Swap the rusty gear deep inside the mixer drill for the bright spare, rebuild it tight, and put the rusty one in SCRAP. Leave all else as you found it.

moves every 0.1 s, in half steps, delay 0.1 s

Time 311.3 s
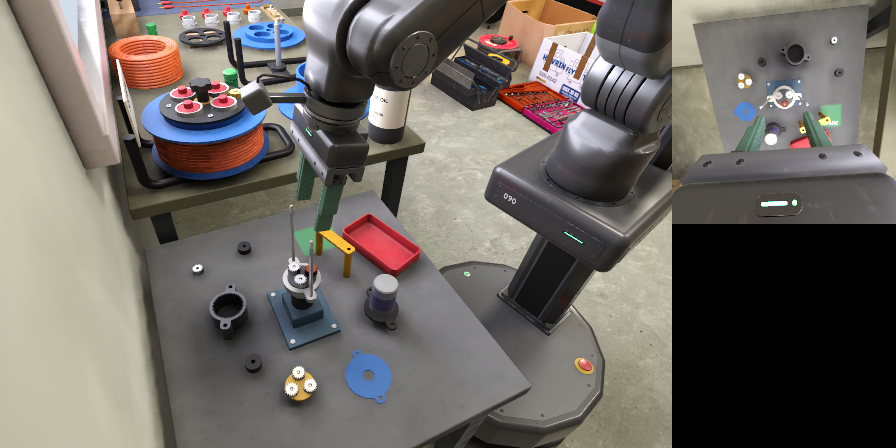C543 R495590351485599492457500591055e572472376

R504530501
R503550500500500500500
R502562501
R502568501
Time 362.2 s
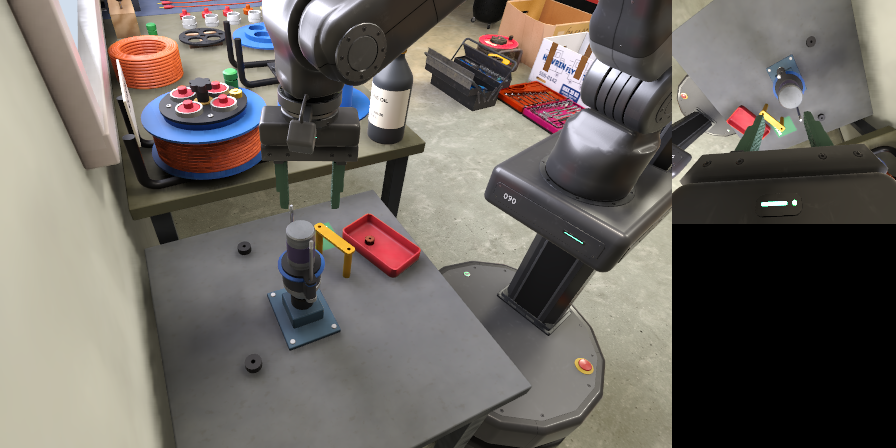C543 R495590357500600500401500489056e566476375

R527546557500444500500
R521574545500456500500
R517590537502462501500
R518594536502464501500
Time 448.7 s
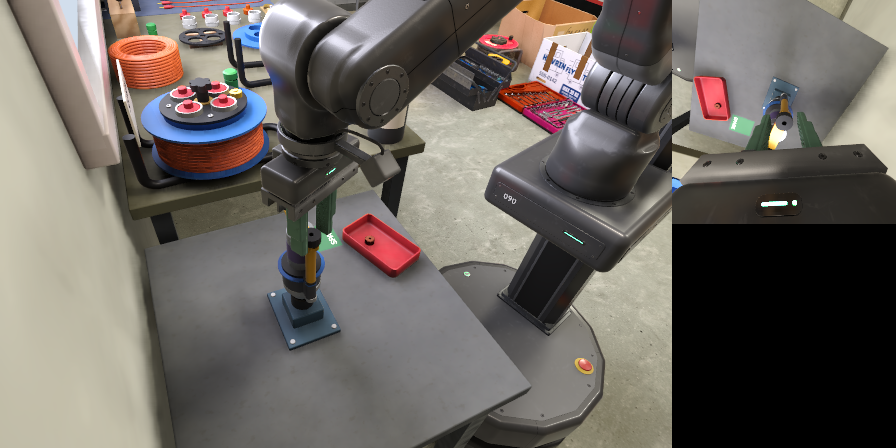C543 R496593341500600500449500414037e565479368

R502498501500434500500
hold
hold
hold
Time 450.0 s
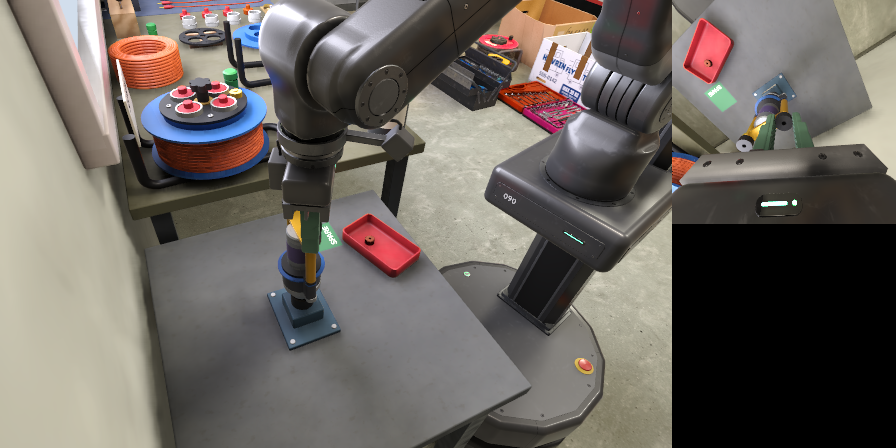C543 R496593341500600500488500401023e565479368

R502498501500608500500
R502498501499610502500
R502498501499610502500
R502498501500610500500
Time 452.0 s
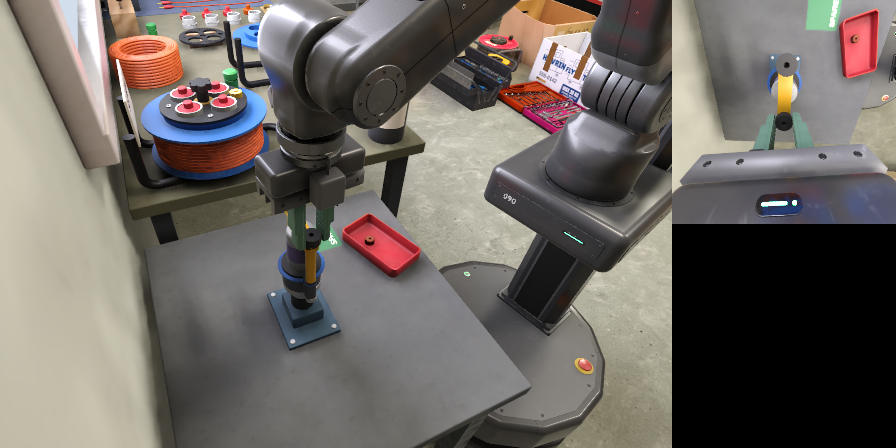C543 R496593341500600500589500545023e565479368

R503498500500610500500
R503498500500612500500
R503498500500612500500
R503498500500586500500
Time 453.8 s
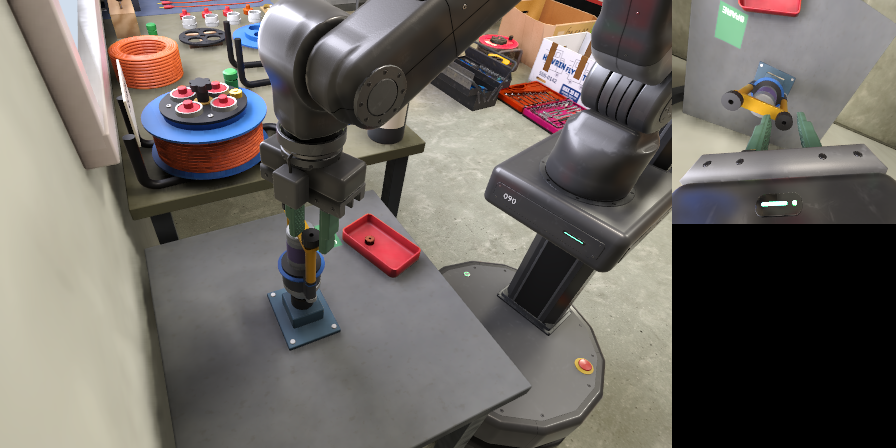C543 R496593341500600500586500450036e565479368

R503500500500388500500
R502498501500388500500
R502498501500390500500
R502498501500390500500
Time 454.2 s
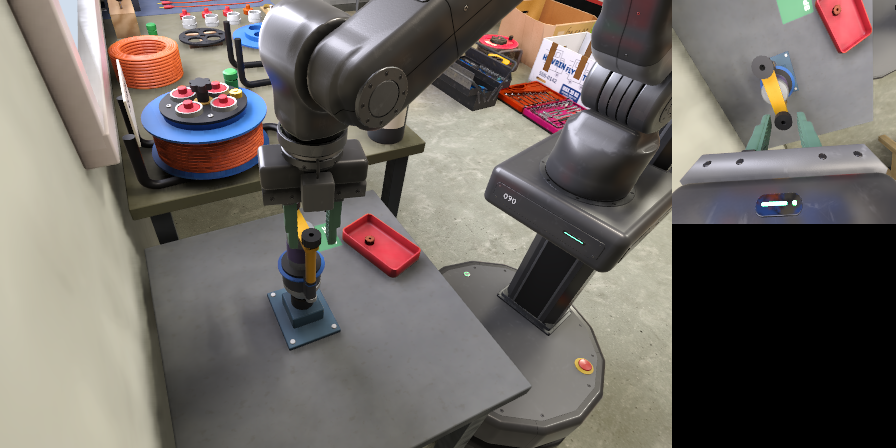C543 R496593341500600500595500530036e565479368

R502498501500390500500
R502498501500390500500
R502500501500390500500
R500500500500388500500
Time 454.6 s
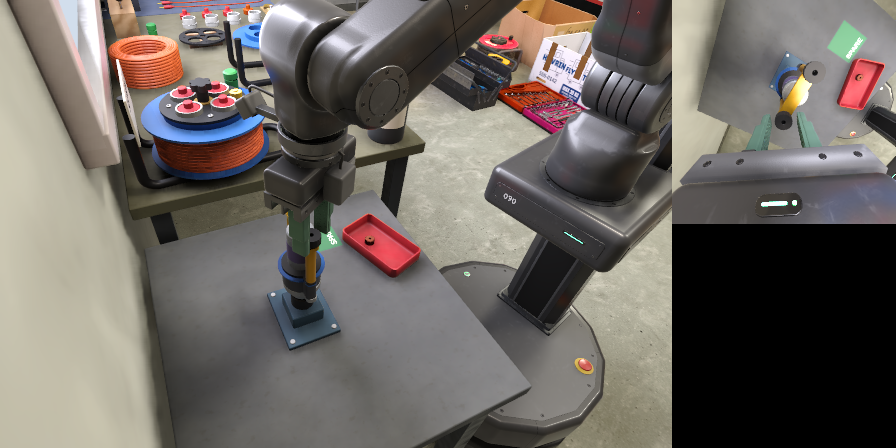C543 R496593341500600500542500591036e565479368

R502498501500388500500
R502498501500390500500
R502498501500390500500
R502498501500390500500
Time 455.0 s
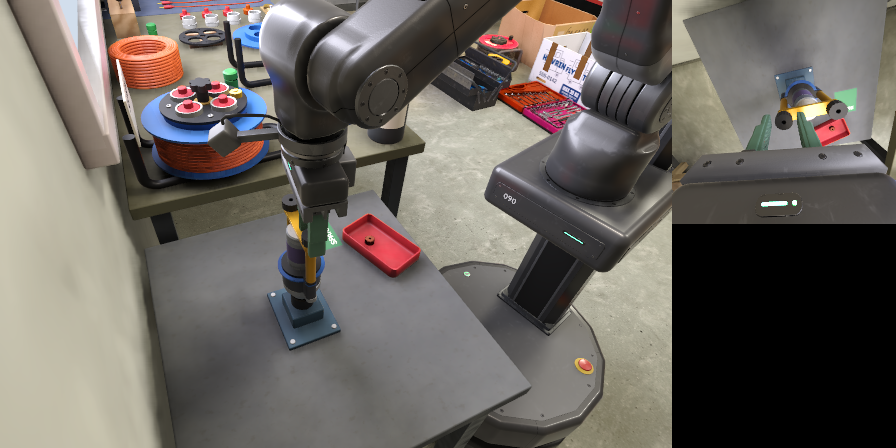C543 R496593341500600500460500592036e565479368

R502498501500390500500
R503498500500390500500
R503500500500388500500
R502500501500388500500
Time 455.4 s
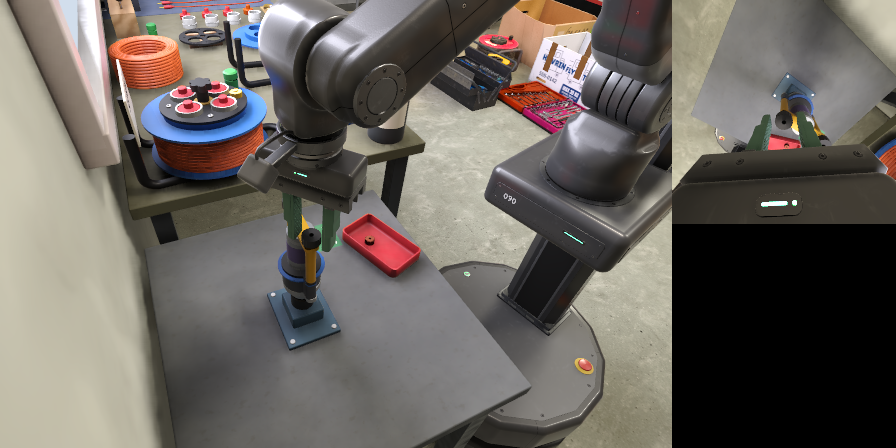C543 R496593341500600500405500532036e565479368

R502498501500390500500
R502498501499390502500
R502498501499390502500
R502498501502390501500
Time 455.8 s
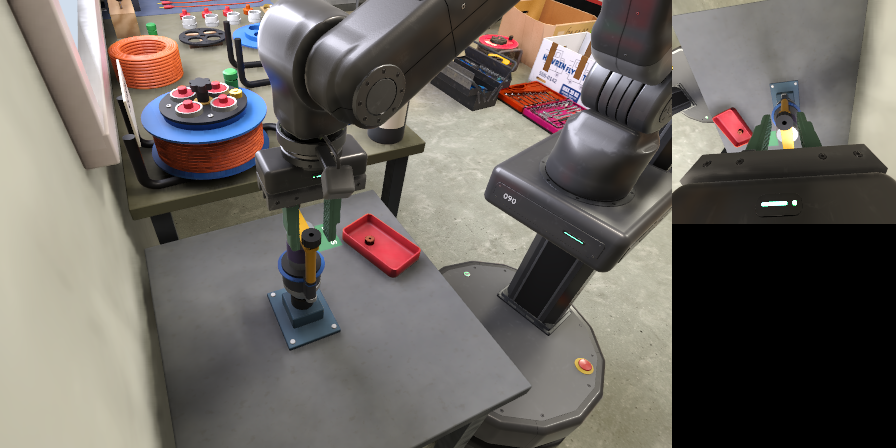C543 R496593341500600500413500451036e565479368

R500498500502388501500
R501500498500388500500
R502498501500414500500
R502498501500460500500
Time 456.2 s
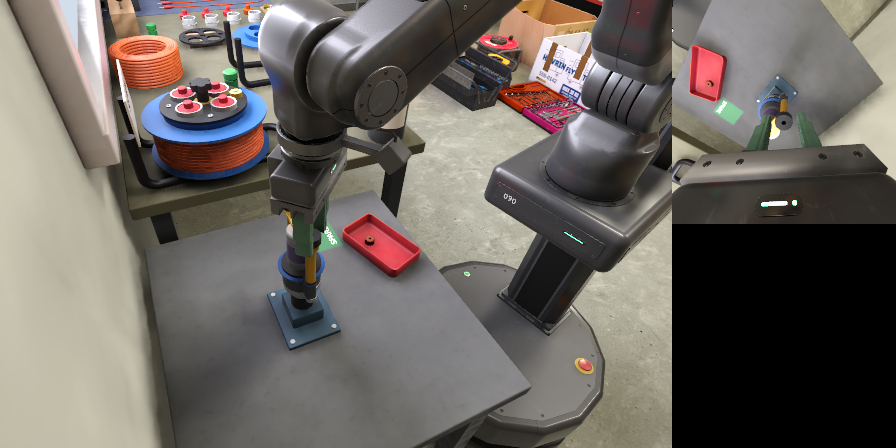C543 R496593340500600500478500402036e565479368

hold
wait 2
R502498501500500500464
hold
hold
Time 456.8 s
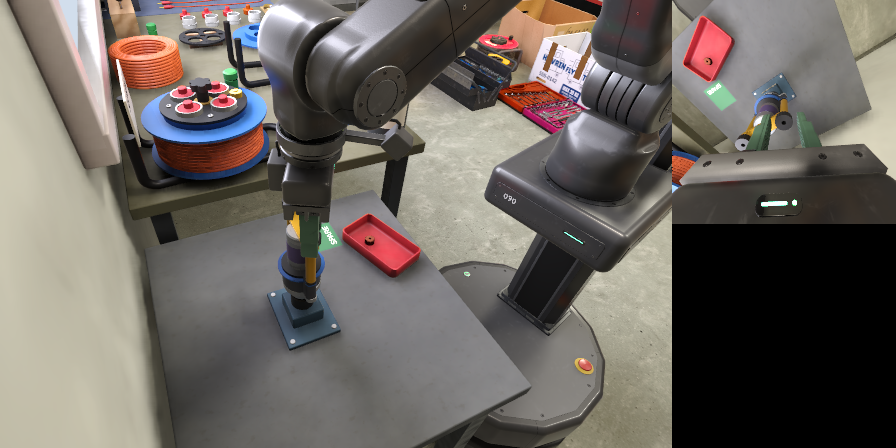C543 R496593341500600500496500400036e565479368

hold
hold
hold
R502500501499524502500
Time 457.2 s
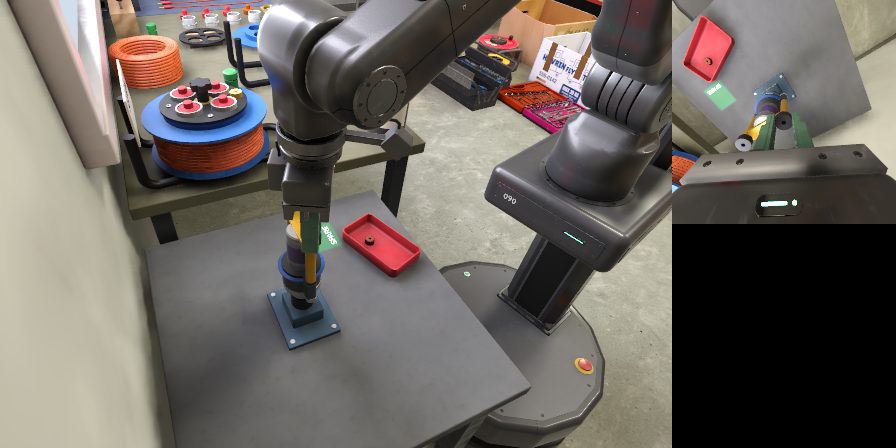C543 R496593341500600500496500400023e565479368

R502500501499568502500
R502500501500600500500
R502500501500610500500
R502500501500610500500
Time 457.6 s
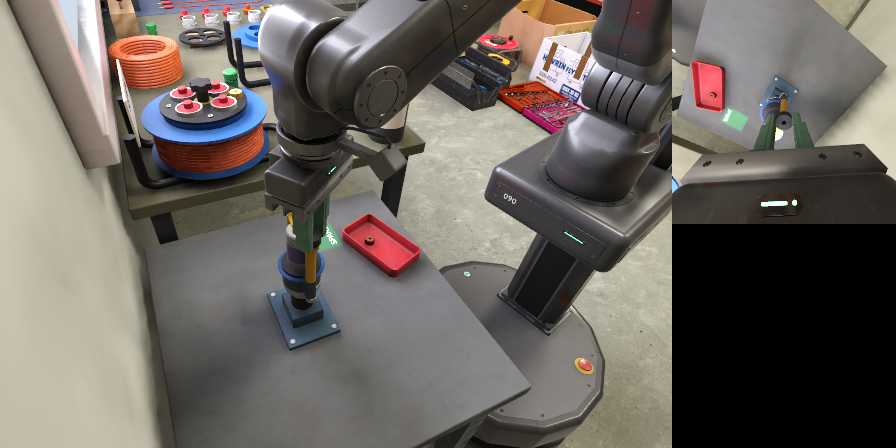C543 R496593341500600500444500417023e565479368

R502500501500610500500
R502500501500612500500
R502500501500612500500
R502500501499610502500
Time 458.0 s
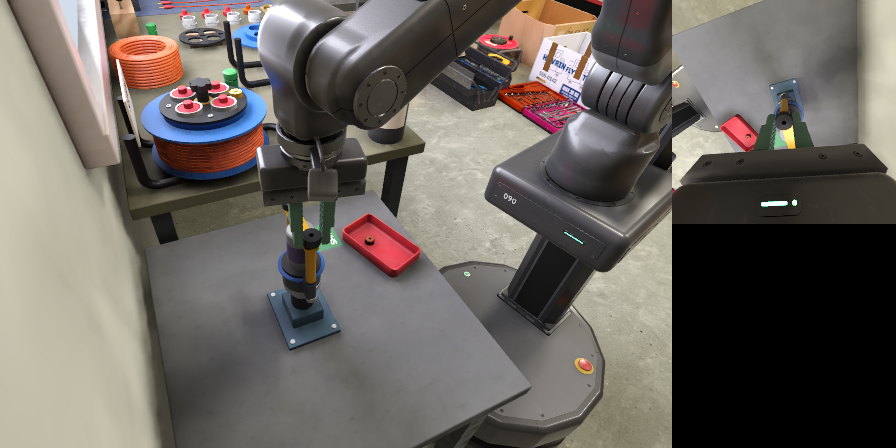C543 R496593341500600500401500486023e565479368

R502500501499610502500
R502500501500612500500
R502500501500612500500
R502500501500610500500
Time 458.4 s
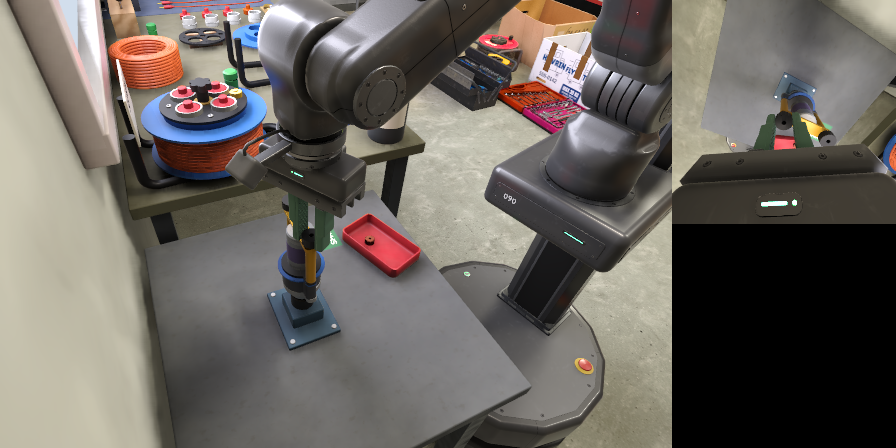C543 R496593341500600500423500564023e565479368

R502500501500610500500
R502500501500610500500
R502500501500610500500
R502500501500610500500
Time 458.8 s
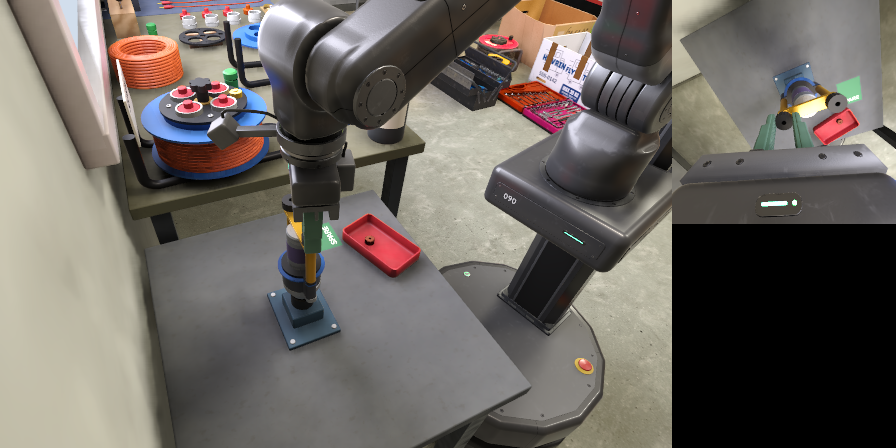C543 R496593341500600500496500600023e565479368

R502500501500612500500
R502500501500612500500
R502500501500610500500
R502500501500610500500
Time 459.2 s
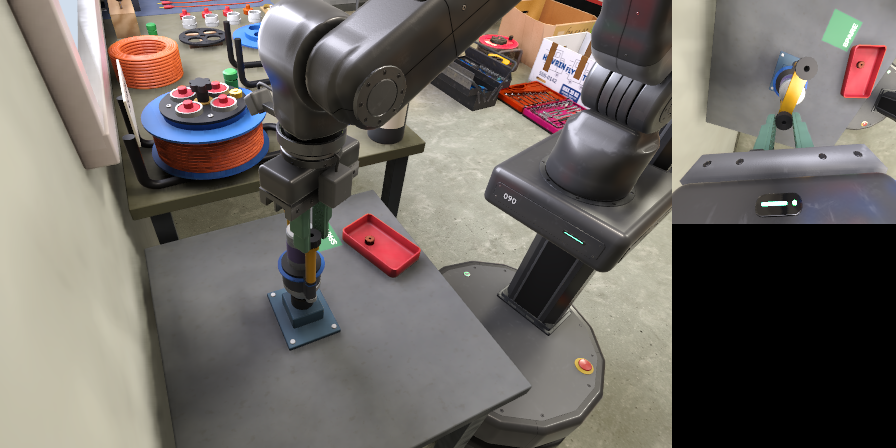C543 R496593341500600500571500570023e565479368

R502500501500610500500
R502500501500612500500
R502500501500612500500
R502500501500612500500
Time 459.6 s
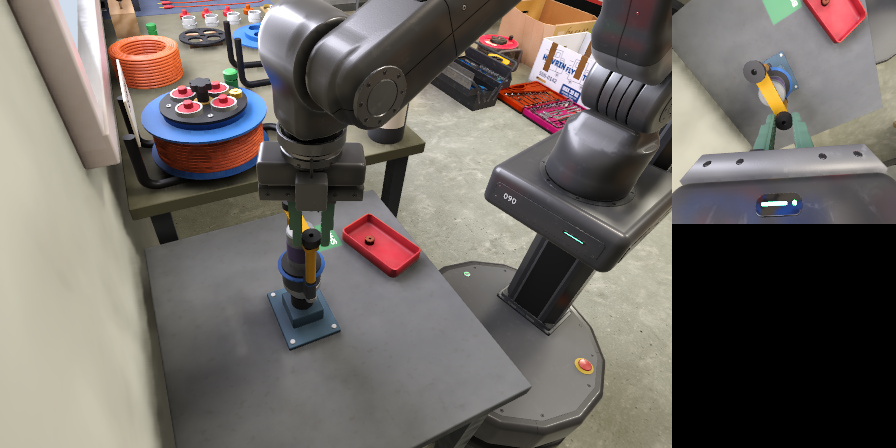C543 R496593341500600500600500494023e565479368

R502500501500612500500
R502500501500588500500
R502500501500546500500
hold
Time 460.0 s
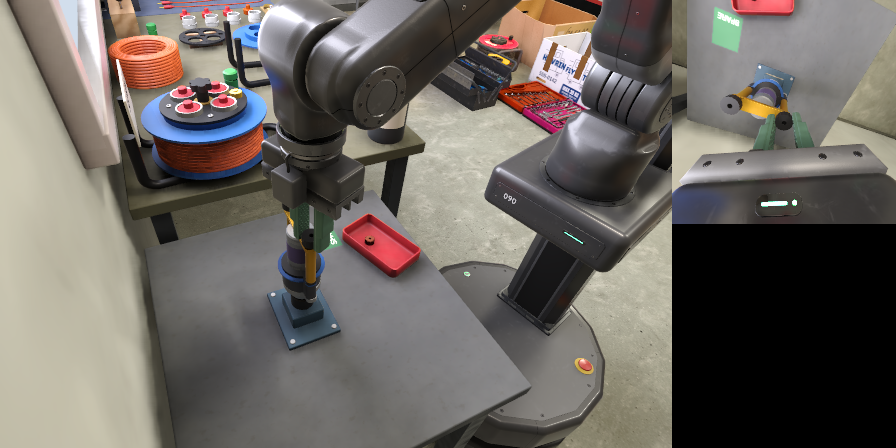C543 R496593341500600500574500433024e565479368

hold
R502498501500502500513
hold
hold
hold
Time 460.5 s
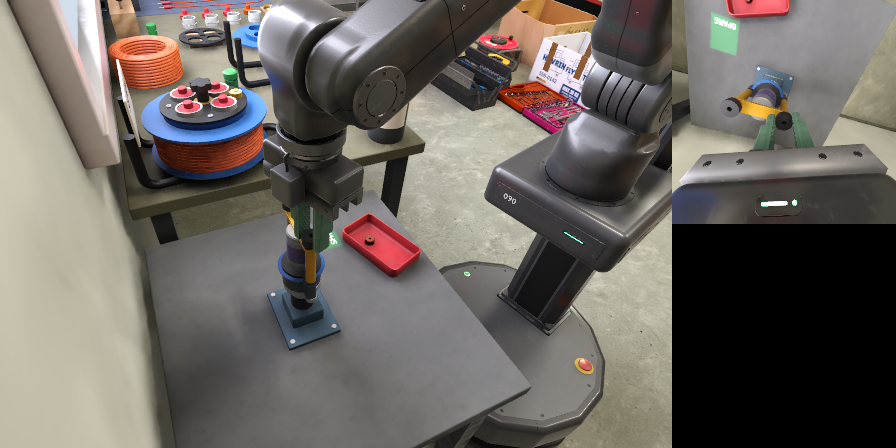C543 R496593341500600500572500431031e565479368

R503498500499494502500
R503500500499456502500
R502500501500414500500
R502500501500396500500
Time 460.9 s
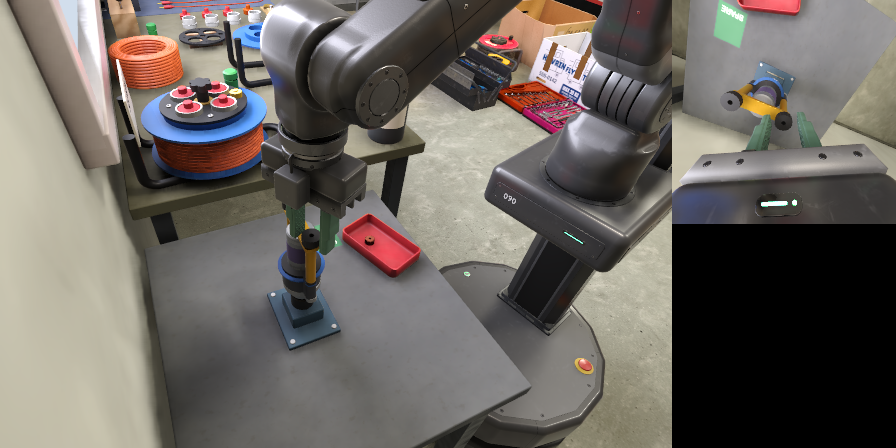C543 R496593341500600500586500449036e565479368

R502498501500392500500
R502498501502392501500
R500498500500392500500
R502498501500392500500
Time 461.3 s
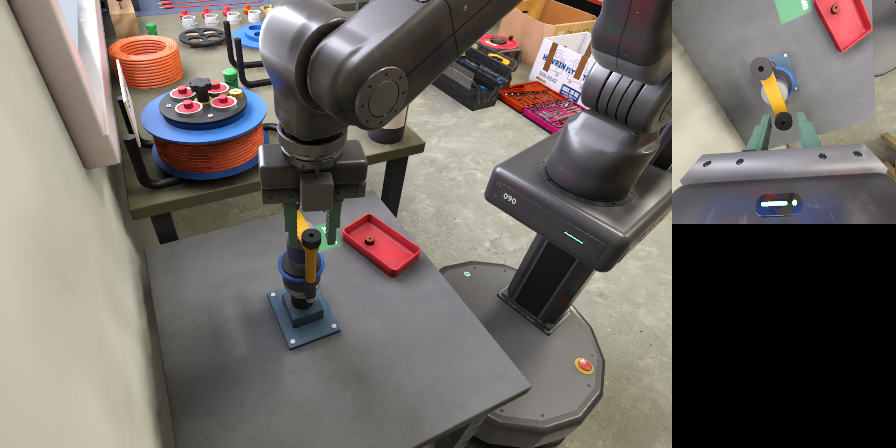C543 R496593341500600500596500528036e565479368

R502498501500392500500
R503498500500392500500
R502500501500392500500
R502500501500394500500
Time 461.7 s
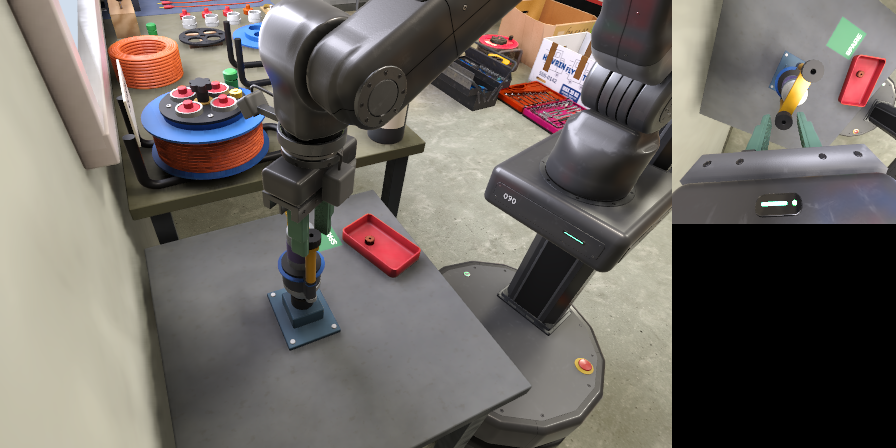C543 R496593341500600500546500589036e565479368

R502498501500394500500
R502498501500392500500
R502498501500392500500
R502498501500392500500
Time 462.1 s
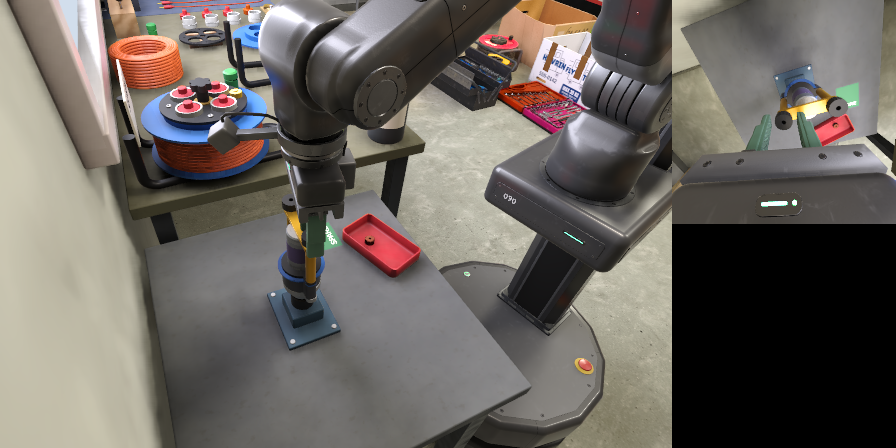C543 R496593341500600500467500594036e565479368

R503498500500392500500
R502498501500392500500
R500498500499392502500
R500500500499392502500
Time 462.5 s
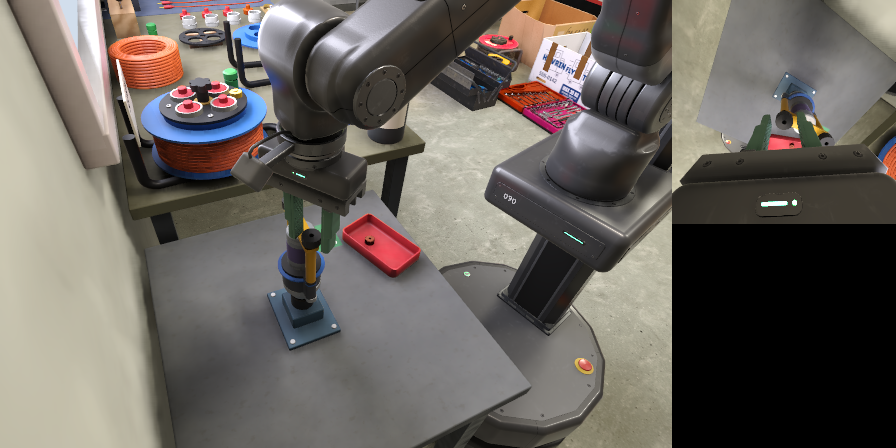C543 R496593341500600500409500541036e565479368

R502500501502392501500
R502498501502392501500
R503498500500392500500
R502498501500392500500
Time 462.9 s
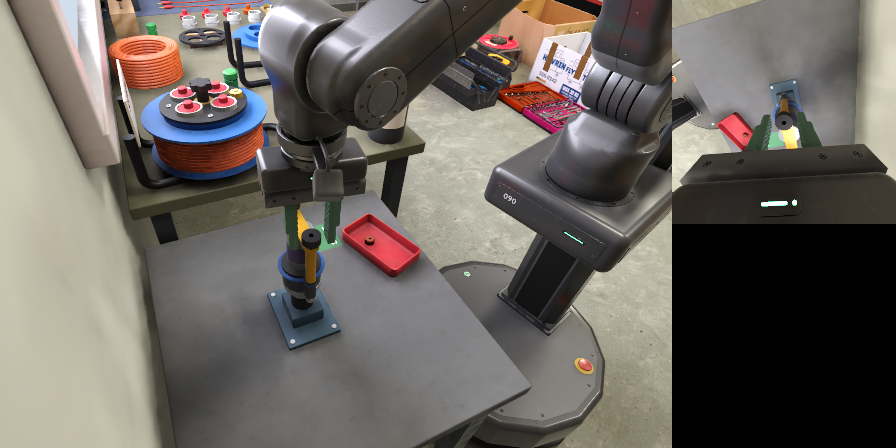C543 R496593341500600500408500461036e565479368

R502498501500392500500
R502498501500392500500
R502500501500400500500
R502500501500438500500
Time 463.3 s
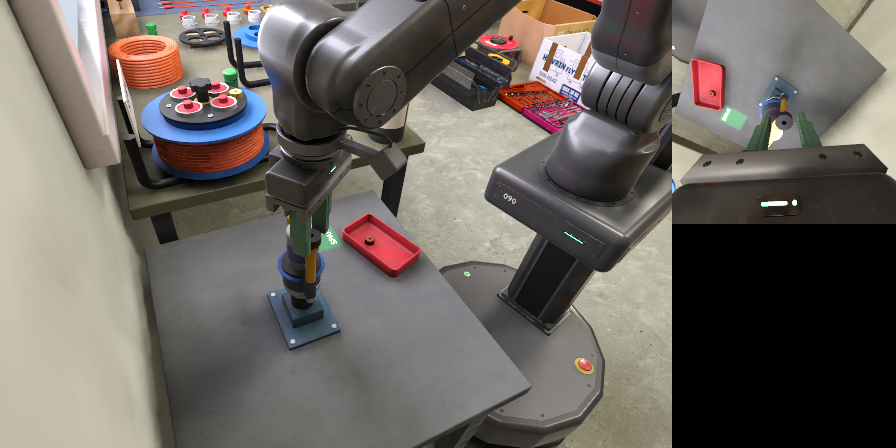C543 R496593341500600500465500406036e565479368

hold
hold
R503498500499500502500
hold
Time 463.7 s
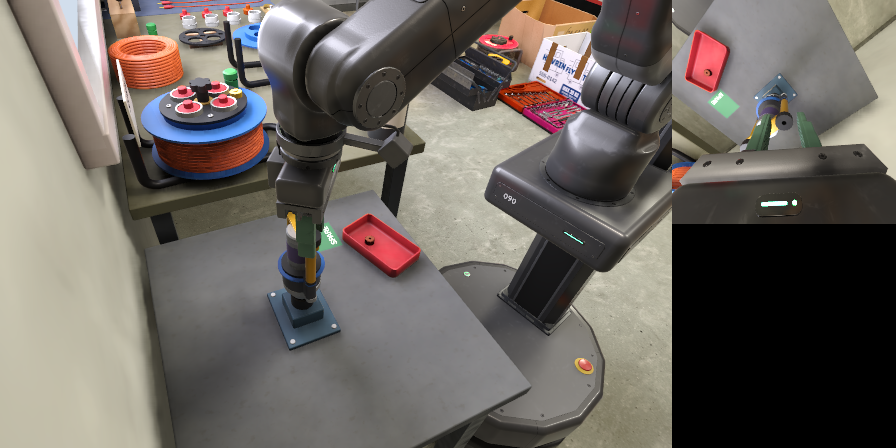C543 R496593341500600500482500402036e565479368

R502498501500500500500
hold
hold
R502498501500500500464
hold
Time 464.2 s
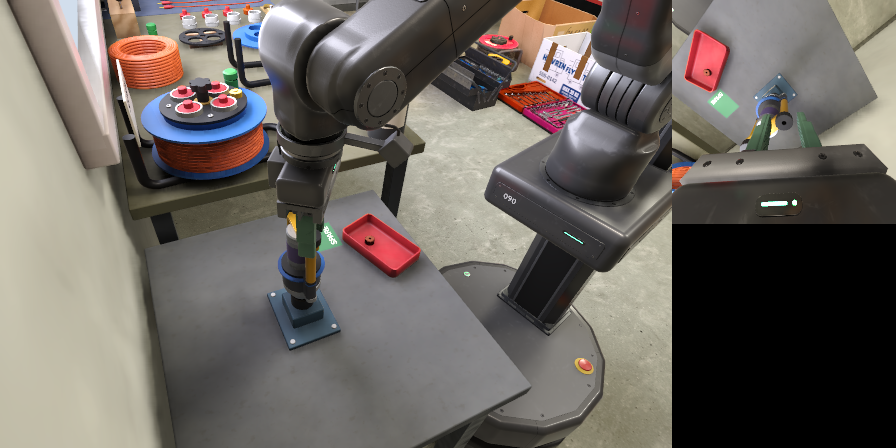C543 R496593341500600500482500402036e565479368

hold
hold
hold
hold
R502498501500508500500
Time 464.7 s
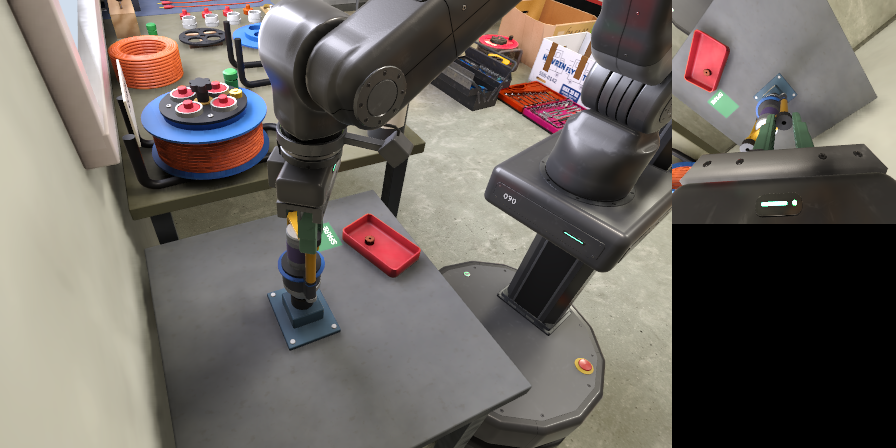C543 R496593341500600500482500402023e565479368

R502498501500546500500
R502498501500588500500
R502498501500610500500
R502500501500614500500
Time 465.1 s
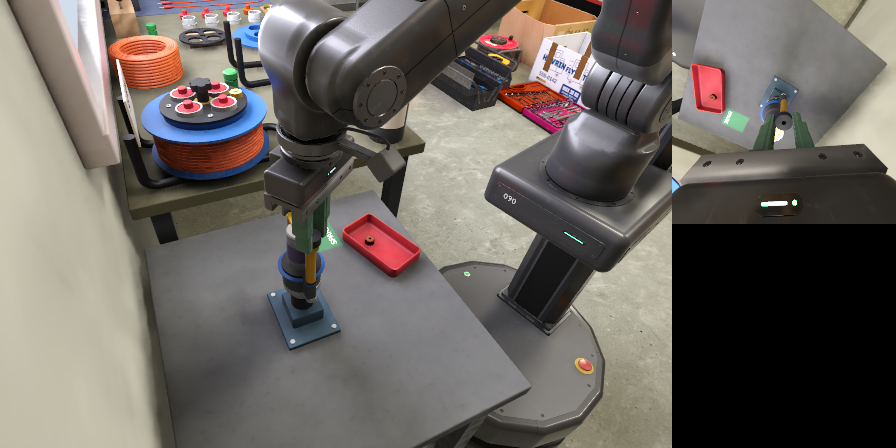C543 R496593340500600500443500418024e565479368

R502500501500614500500
R502500501500614500500
R502498501500612500500
R502498501500614500500
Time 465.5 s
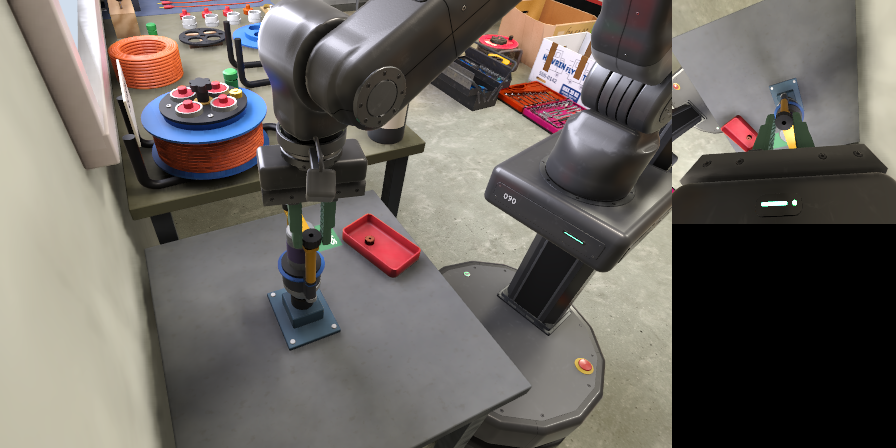C543 R496593341500600500401500488025e565479368

R502498501500614500500
R503498500500614500500
R502500501500614500500
R502500501500612500500
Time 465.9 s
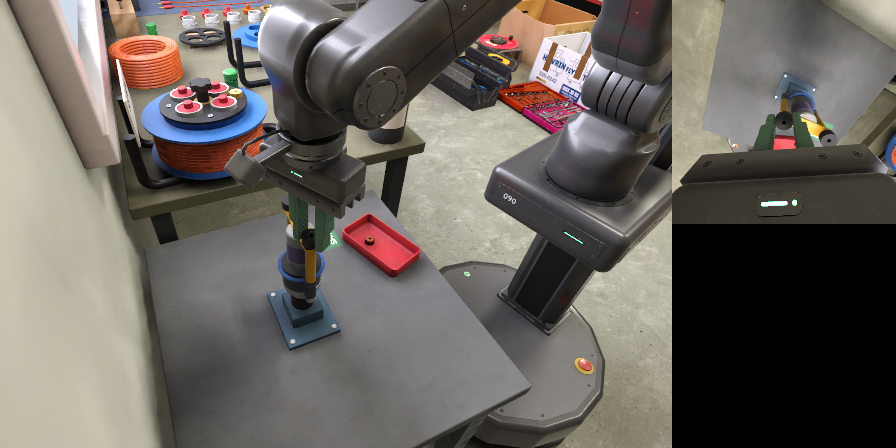C543 R496593341500600500424500565024e565479368

R502500501499614502500
R502498501500614500500
R502498501500614500500
R500498500500614500500
